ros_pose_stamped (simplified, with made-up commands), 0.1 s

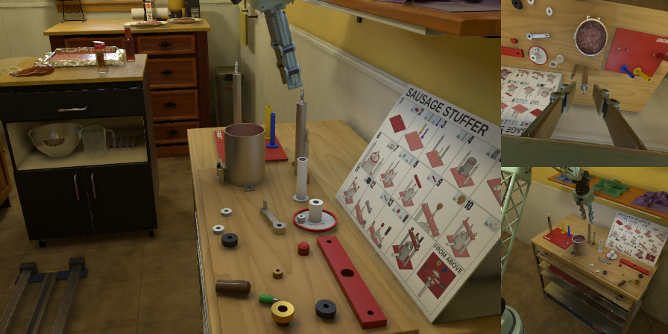R 916 88 1136, 27 0 -96, -1 100 0, 46. Base. Camera 656 -946 1378, 14 90 -41, 99 -16 -1
pose: {position: {x: 0.9164, y: 0.0880, z: 1.1358}, orientation: {x: -0.003, y: 0.990, z: -0.001, w: 0.138}}
gripper: {position: 0.0462}
base: {forward: 0.0000, left: 0.0000, turn_left: 0.000}

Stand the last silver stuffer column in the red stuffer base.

pose: {position: {x: 0.9210, y: 0.0883, z: 1.1213}, orientation: {x: -0.002, y: 0.990, z: -0.001, w: 0.138}}
